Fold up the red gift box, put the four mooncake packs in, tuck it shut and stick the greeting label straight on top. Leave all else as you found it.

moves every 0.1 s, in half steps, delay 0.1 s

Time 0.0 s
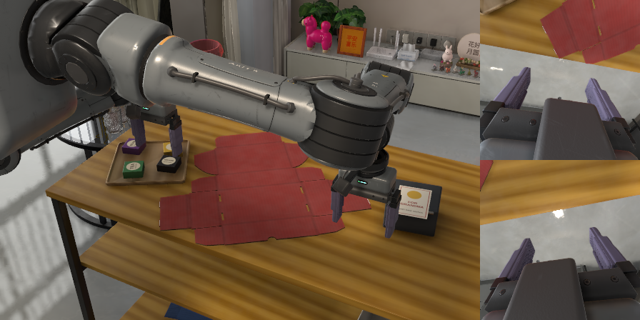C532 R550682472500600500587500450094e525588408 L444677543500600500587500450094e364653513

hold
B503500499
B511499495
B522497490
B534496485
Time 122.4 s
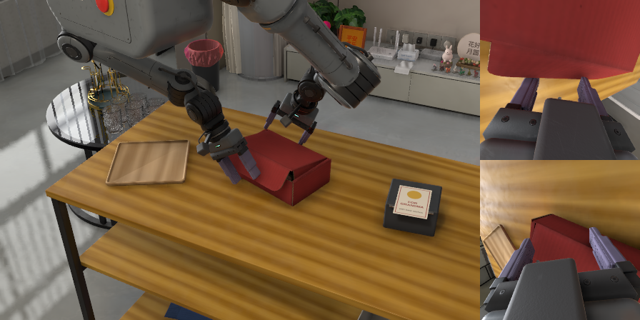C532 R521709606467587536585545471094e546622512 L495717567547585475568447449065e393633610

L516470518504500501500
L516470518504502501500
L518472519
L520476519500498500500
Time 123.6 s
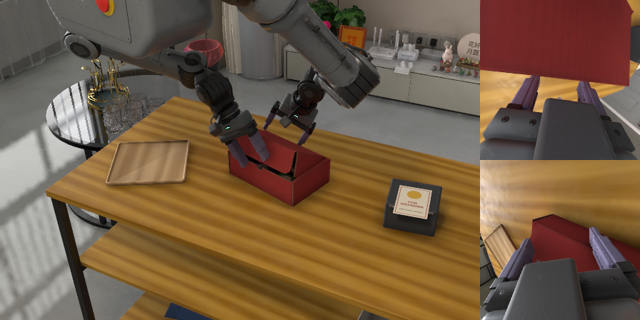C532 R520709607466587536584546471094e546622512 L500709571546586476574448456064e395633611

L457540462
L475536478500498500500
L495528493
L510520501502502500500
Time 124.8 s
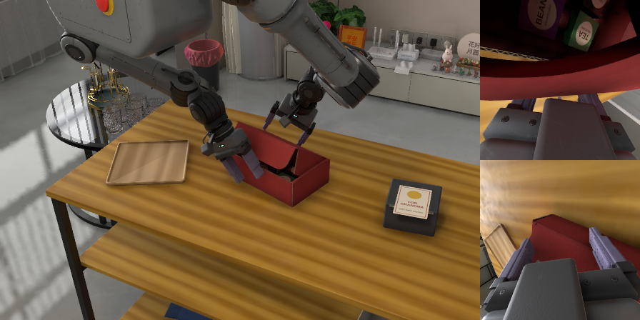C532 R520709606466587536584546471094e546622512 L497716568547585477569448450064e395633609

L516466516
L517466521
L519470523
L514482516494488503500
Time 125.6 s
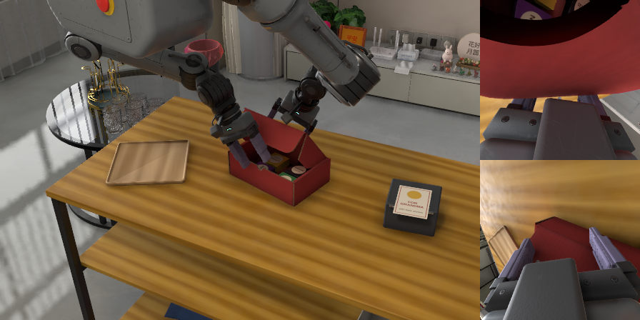C532 R521708608465586536583547469094e546621513 L501708571546586476573449455063e397633611

hold
R488516486501494494500 L505496505496490501500
R488520484503488494500 L504500503492482503500
R487524480503486494500 L504502499490480503500e497504494
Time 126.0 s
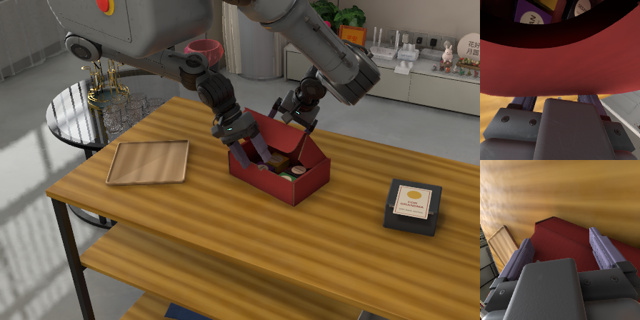C532 R521708608465586536583546470094e546621513 L502708571546586477575449458063e397633610

R487528478503486494500 L502502498492480503500
R483530475501486494500 L500506498494486501500
R482532473501486494500 L498514498496492499500
R478532471499486494500 L496518497
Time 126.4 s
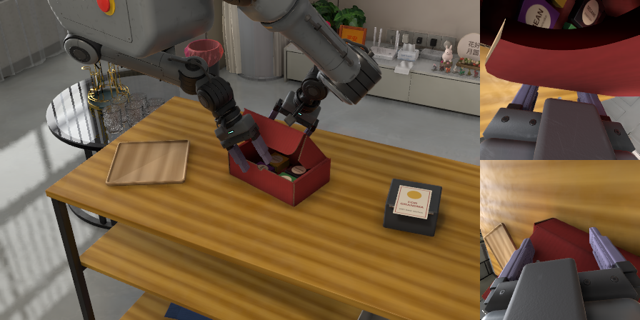C532 R522708608464586537586546476094e546621513 L502710570546586478580449469063e396635608

R478532471497486492500 L496516497498496500500
R478532471 L498508500498496500500
R478530471
hold
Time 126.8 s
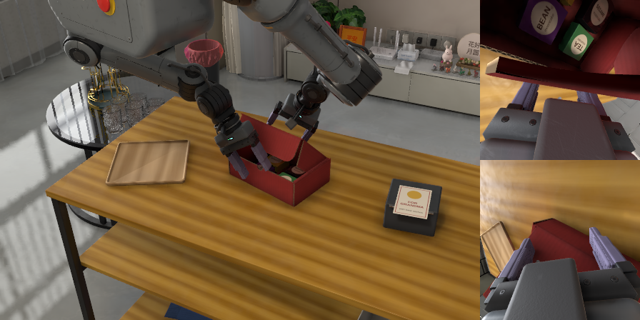C532 R522709608464585539587545480094e546621512 L501714569546586478580449470063e396635606

hold
R481520475492494497500 L491492493500498498500
R483512477490498499500 L480488481502502498500
R486504484488502498500 L470482472503506496500
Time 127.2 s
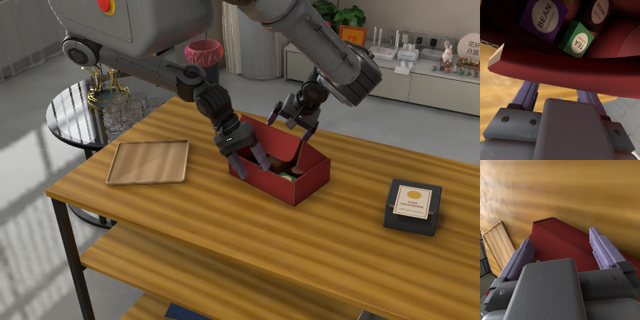C532 R521709607463585538586547478094e546621512 L500714568546586478580449469063e395635606

R493498491490504499500 L468476471505508497500
R498498498 L469468474505508497500
L475458476504508499500e478488513
R502498502 L486442486e486488516
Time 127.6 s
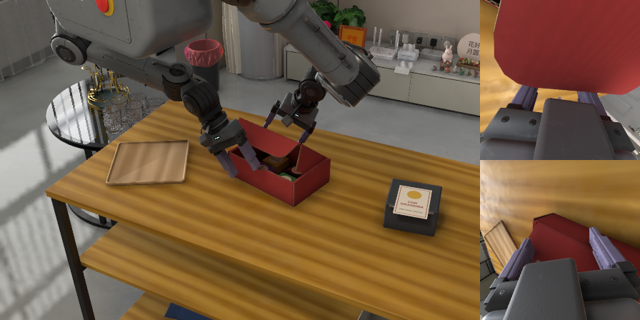C532 R520709606464586535585546474094e546621512 L493707562547585478577448463064e389634607

L495436495e492490513
L498458498
hold
hold
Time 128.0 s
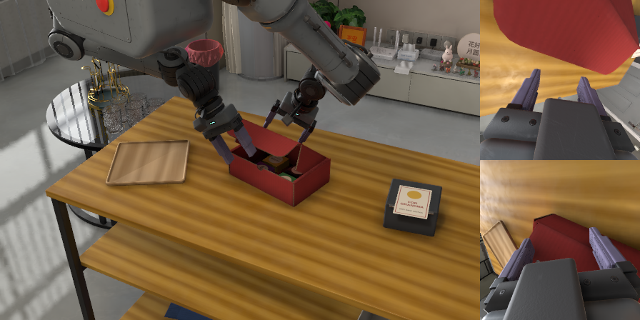C532 R520708606464587535585545474094e546621513 L492697561547586478576448461064e387632610

hold
R498500498 L507482505500500498500
R499500496500502500500 L512466512
L521478521
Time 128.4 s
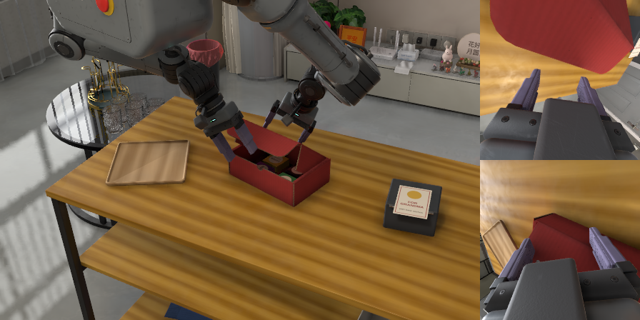C532 R520708606464587535585545474094e546621513 L493694562548585478576448461064e388632610

L528498528
L527510526
L519516521500502500500
L512528514502504500500
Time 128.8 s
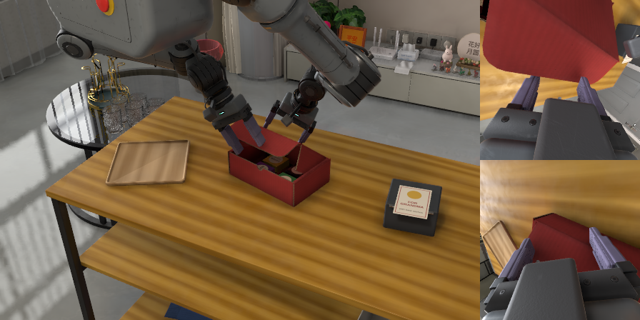C532 R520708606465587535585545473094e546621512 L498694567547585478576448461064e392632611

L507536509504506499500
L505540509505510497500
L509540511506512497500
L512536516506510499500e519498509
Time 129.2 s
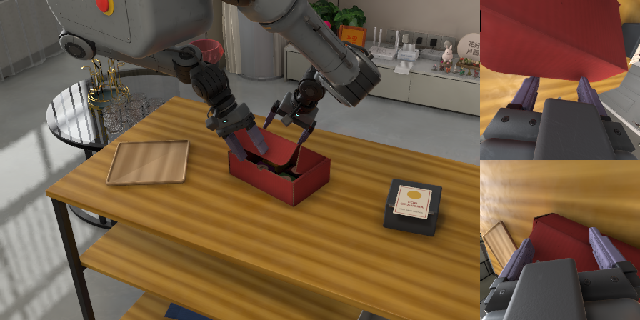C532 R520708606465587535585545474094e546621512 L500702569548585477572447455064e393632611

L514530516506508499500
L512518514498494502500
L508508503491482505500
L504504501493484505500
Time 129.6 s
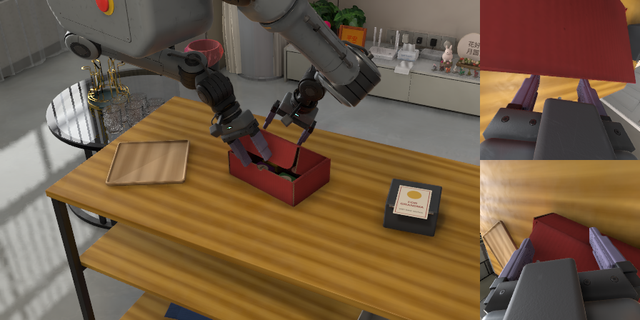C532 R520708606465587535585545474094e546621512 L502707571547585477572448455064e397632612

hold
hold
R498506498500498500500 L500502500496494501500
R496512497500496498500 L498504498494488503500
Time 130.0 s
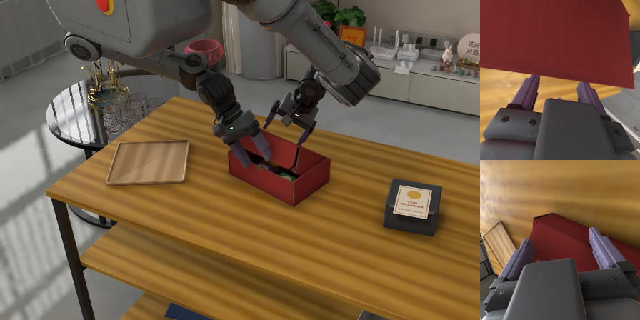C532 R520708606465587535585545474094e546621512 L502707571547585478575448460064e397633610

R495514495502494498500 L499506496494486503500
R495514495502494498500 L499508496494486503500
R497516494500494498500 L499514496496490501500
R497516492501494496500 L498518498498494502500
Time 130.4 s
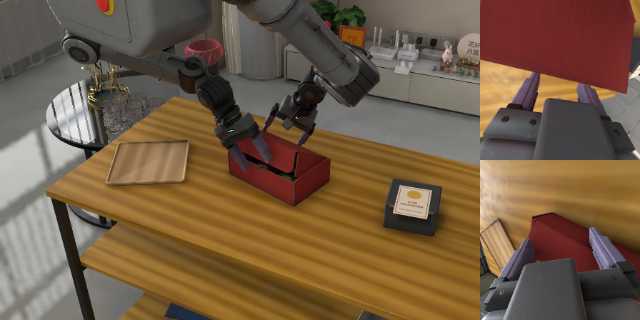C532 R519710606464586535587545478094e546621512 L502709570547585477580448469063e396634608

R497518492501494496500 L498518498
R497518492501494496500 L498518498498496500500
L498510500
hold
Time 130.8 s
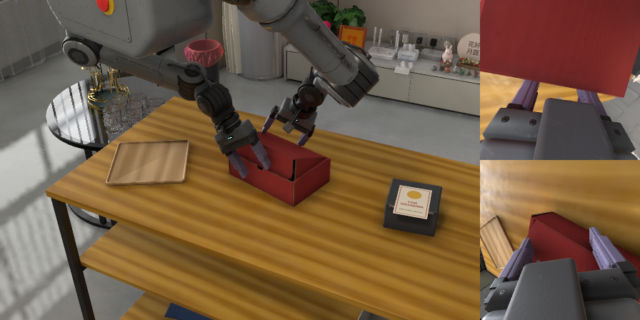C532 R519712606463586536588545482094e545622512 L501714569547585477580448471064e396635606

hold
R503518492499496496500 L498502500
R505524495499494494500 L495506495
R507530493499494492500 L482496485
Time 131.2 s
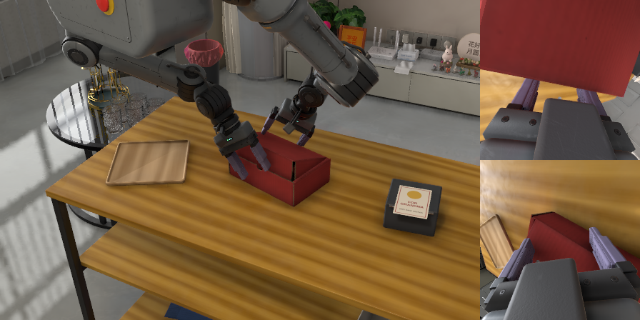C532 R519712606463585536588545484094e545622513 L500715569547585477581448471063e396635606

R507530495501494492500 L469482479502500500500
R507524495501496492500 L454462500506508503500e466482526
R505516495 L453442532509516507500e473470549
R505514495 L454430554513520510500e480464554
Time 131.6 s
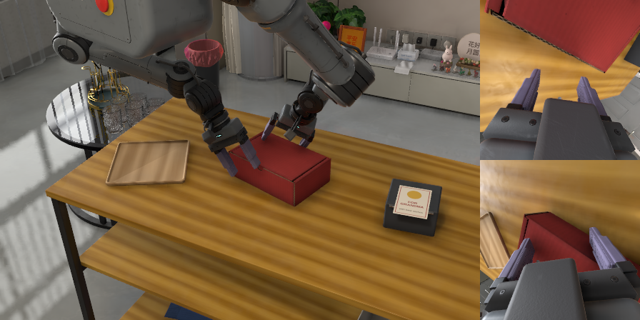C532 R519716606463586536589543487094e544622514 L493709568544587478580451466064e390633608

R507510495 L456428556513520510460e489464553
R512474498497500495500 L467440560513520510460e505470551
R520432499496502497500 L489456565511520510460
R538414491496512501500e545474470 L525482570509518511500
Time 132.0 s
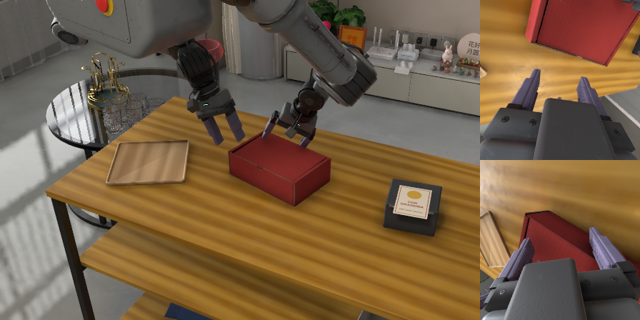C532 R520712605464587535589543486094e545622514 L484695581535592481577460450064e388626619

R552428475491520505500 L550506576509516511460
R565450457486522502500 L564516576507516511460
R568472445482520496500 L566520578507516511467
R571490437479518491500 L568520578507514511500
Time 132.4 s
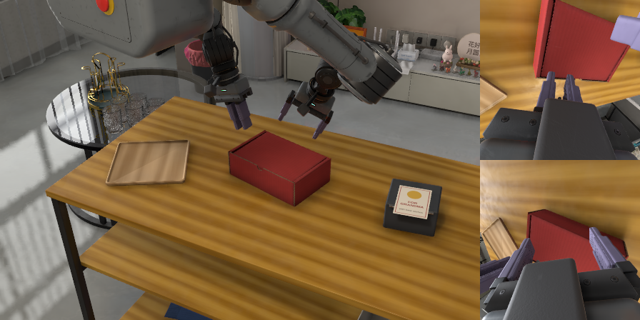C532 R532698598468589533586542470094e554617505 L496696598525595482572469438011e403624625

R576500432478516487500 L561518571507514509500
R577504428478516485500 L536510543
R575504428478516485500 L510502514502502502500
R573504427476516485500
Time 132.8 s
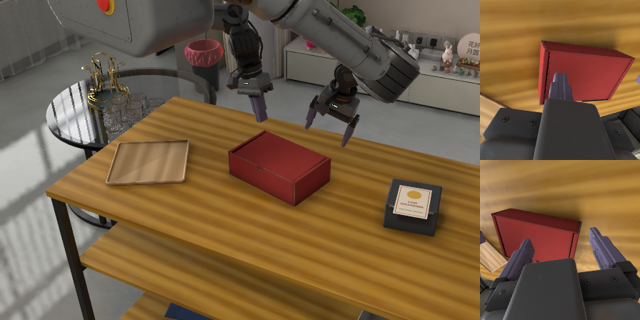C532 R549698583481596521584526453094e560613498 L506699610519597484568475431000e420621627

R572502433478514487500e522478487
R546500460487508492500
R514500486
hold
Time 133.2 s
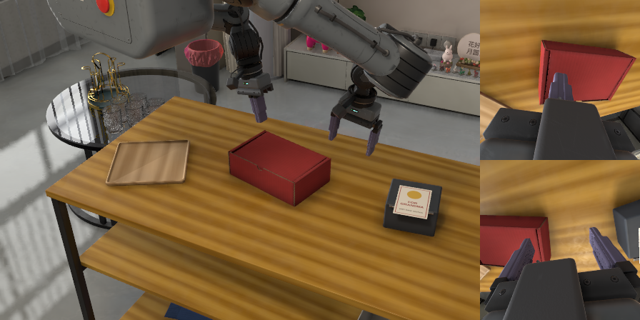C532 R561698571490599510582513444094e564609494 L506699610519597484568475431000e420621627

hold
hold
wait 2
R498500502
hold
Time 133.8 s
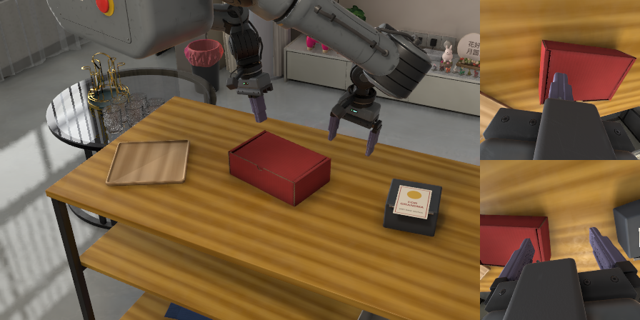C532 R561698571490599509582513444094e564609494 L506699610519597484569476431000e420621627

hold
hold
R509502465512512504460
R520500430523522507460
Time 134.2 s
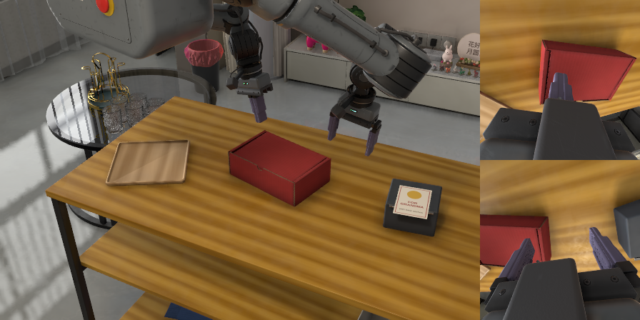C532 R561698571490599511581515443094e564609495 L506699610519597484569476431000e420621627

R527500409527524510460
R526498417529524510500
R525496423531524508500
R525496421529524508460
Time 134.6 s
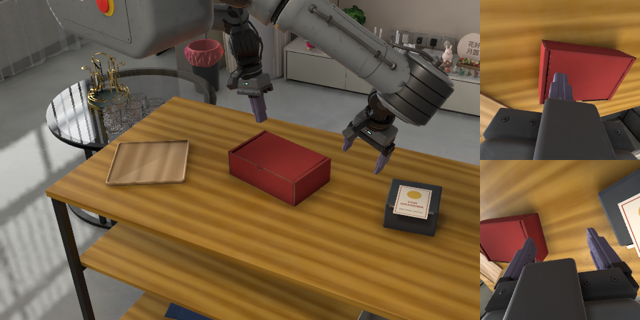C532 R566698553487593533568533434079e564606465 L506699610519597484569475431000e420621627

R525496421527522510460
R524498429527522510469
R521500438527522508500
R518502446525520508500
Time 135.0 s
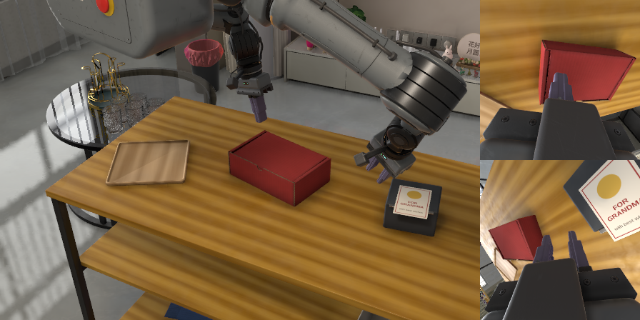C532 R571697536489583554553551432026e560596442 L506699610519597484569475431000e420621627

R513504461522518505500
R512504475518514504500
R507506481516512504500
R508506483516514504500
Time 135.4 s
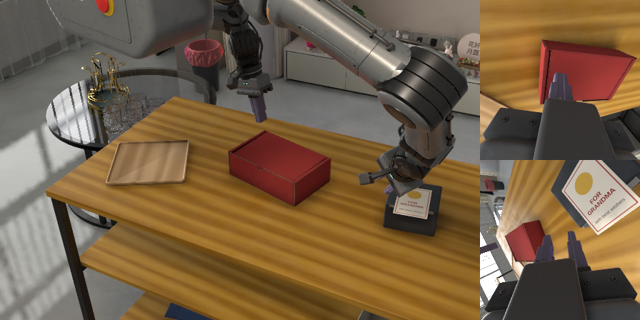C532 R574697528493574567542563435026e556591434 L506699610519597484569475431000e420621627

R506508483515514506500
R506508485515514506500
R506508487516514504500
R506508487518514504500e488514496
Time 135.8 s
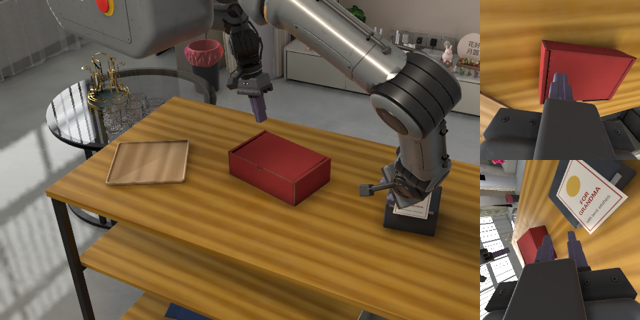C532 R576699524498565576533572439026e554592432 L506699610519597484569475431000e420621627

R508512485521518507500
R513514482525522508500
R509516477527524510500
R511514477529524510500
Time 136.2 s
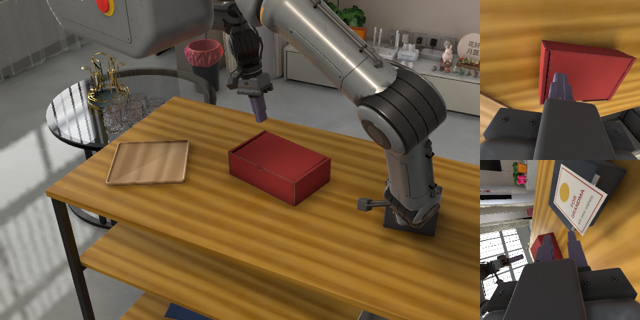C532 R578702520507551586520584449026e549597431 L506699610519597484569475431000e420621627

R511514477529524508500
R511514477527524508500
R511516477527524508500
R513514478529524508500
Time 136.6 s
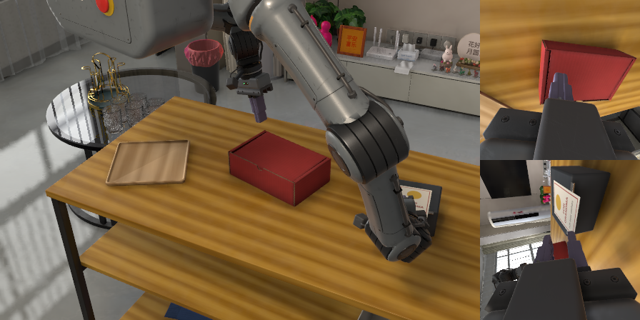C532 R580705515520532592506594466026e538609431 L506699610519597484569476431000e420621627

R513516480529524508500
R515518482529522506500
R515522496530514500500
R512524512529506494500
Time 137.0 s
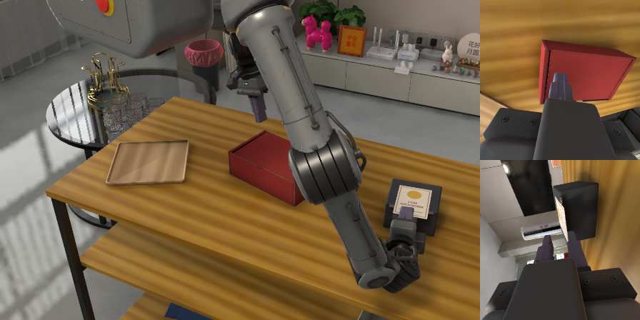C532 R583709510534512593497599488026e525624438 L506699610519597484569476431000e420621627

R504516517519502495500
hold
R503502496 L501502496
R502500498500500500500
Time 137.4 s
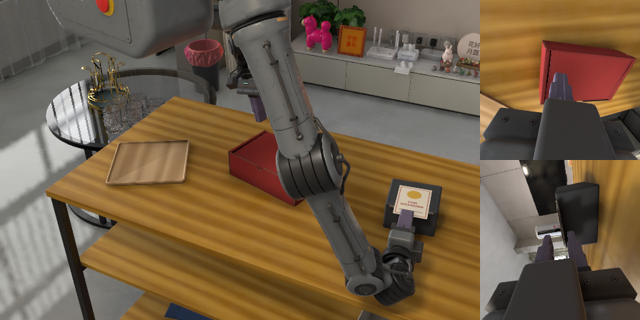C532 R584711513536500593500600500026e521634454 L506699610519597484569476431000e420621627

hold
hold
R507502511
R513502526
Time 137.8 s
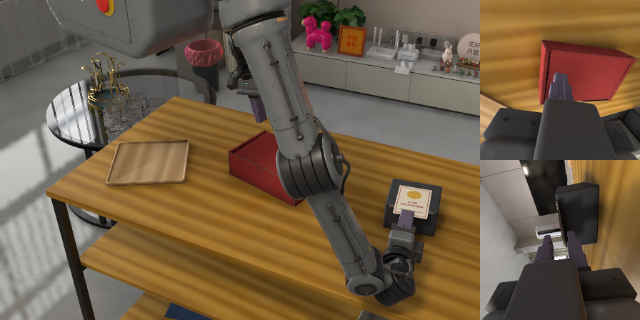C532 R584712513536500593500600500026e521634454 L506699610519597484569475431000e420621627

R513500534
R512500532
R507500519
hold
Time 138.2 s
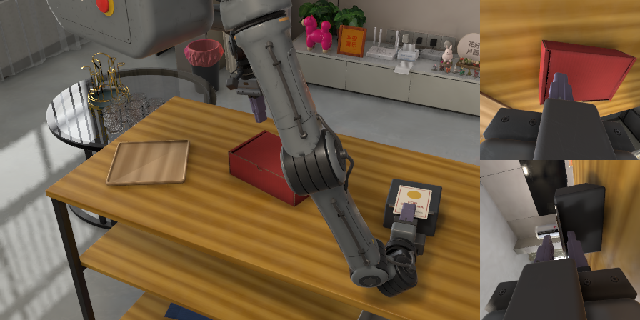C532 R587712520536500593500600500026e523635458 L506699610519597484569476431000e420621627

hold
R500500498500500500474
hold
hold
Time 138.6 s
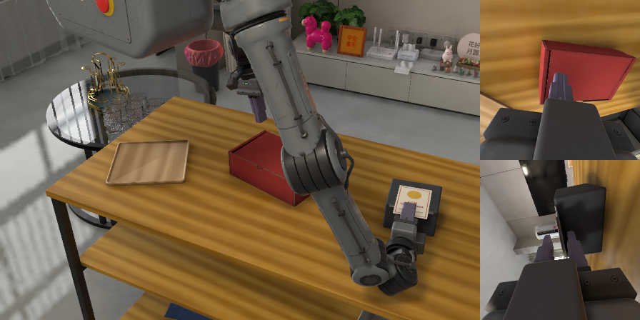C532 R587712520536500593500600500026e523635458 L506699610519597484569476431000e420621627

hold
hold
hold
hold
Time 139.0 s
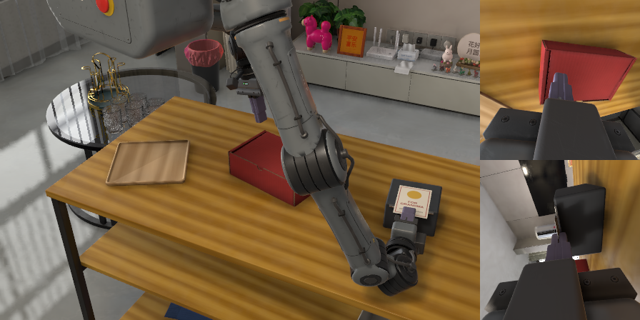C532 R587712520536500593500600500000e523635458 L506699610519597484569475431000e420621627

R497490494
R494478487
R487468480
R480458487500502500500
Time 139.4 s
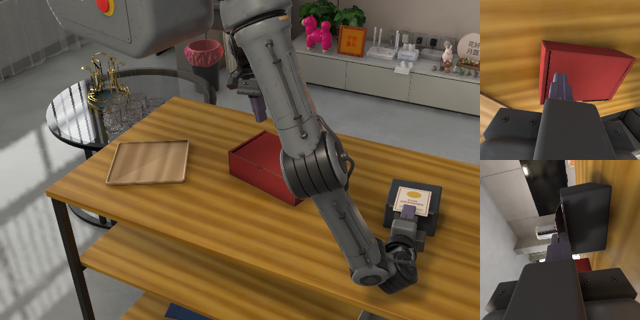C532 R586708518536500593500600500000e523633454 L506699610519597484569475431000e420621627

R461458517498506502500
R439462546498508502500
R427466562497510504500
R424468566495512503500e480486473
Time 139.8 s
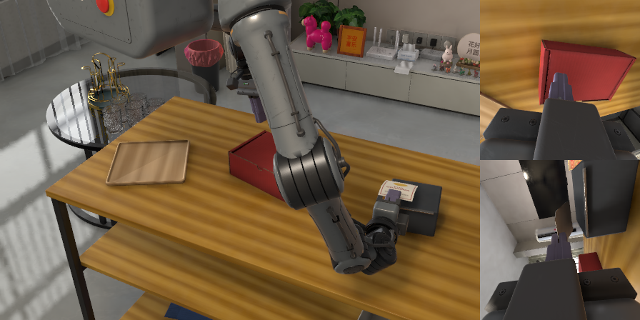C532 R576700524541503591499600498000e519627439 L506699610519597484569475431000e420621627

R424472566495512503500e480494487
R424480566495512503500
R422490566495512503500
R422498568495512503500
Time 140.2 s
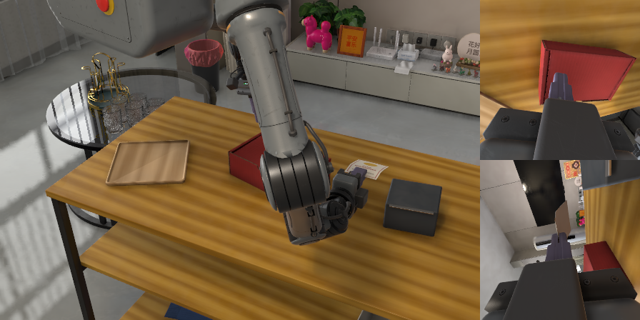C532 R559694539549507587495600494000e513625435 L506699610519597484569475431000e420621627

R422502570495510503500
R422502570495510503500e450532539
R422502568494512503500e445532545
R422504568494512503500e438530552
